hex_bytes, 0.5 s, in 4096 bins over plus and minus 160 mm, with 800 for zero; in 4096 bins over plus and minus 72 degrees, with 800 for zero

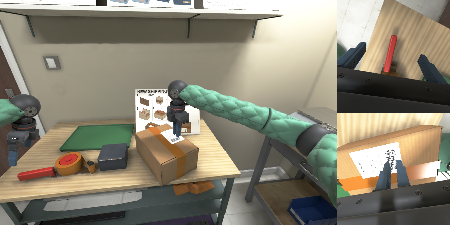R 40 409 619, 0 100 0, 55 0 -83, 13. L -595 421 491, -35 93 -12, -31 0 95, 110. Base. Camera 573, 0 44 90, 100 0 0

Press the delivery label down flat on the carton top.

8B6A615658028047FE8D48017F87F8800800800000801800800
